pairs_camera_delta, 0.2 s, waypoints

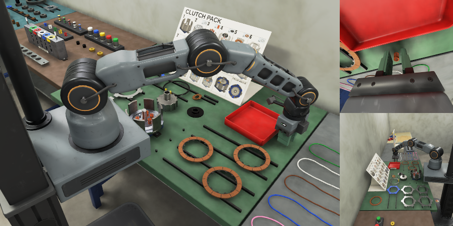R 391 85 980, 1 78 62, 79 -39 48, 23. Base. Camera 703, -1 -78 -62

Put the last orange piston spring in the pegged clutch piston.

position x=-1 y=-1 z=+0 grip=-15 | base forward=+1 left=+0 turn_left=+0.0
